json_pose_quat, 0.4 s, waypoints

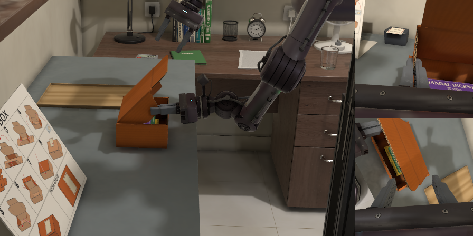R 498 -69 270, 48 25 -84, 86 -30 40, 63. L 530 101 116, 99 5 -9, 5 -100 3, 2. Base. Camera 450 1629 739, 1 -92 -39, -100 -2 2
{"right": {"position": [0.498, -0.069, 0.270], "rotation": [0.050, 0.756, 0.591, 0.278], "gripper": 0.063}, "left": {"position": [0.530, 0.101, 0.116], "rotation": [0.007, -0.738, -0.030, -0.674], "gripper": 0.002}, "base": [0.000, 0.000, 0.000]}

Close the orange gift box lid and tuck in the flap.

{"right": {"position": [0.543, 0.010, 0.267], "rotation": [0.059, 0.695, 0.680, 0.227], "gripper": 0.074}, "left": {"rotation": [0.007, -0.737, -0.031, -0.675], "gripper": 0.004}}
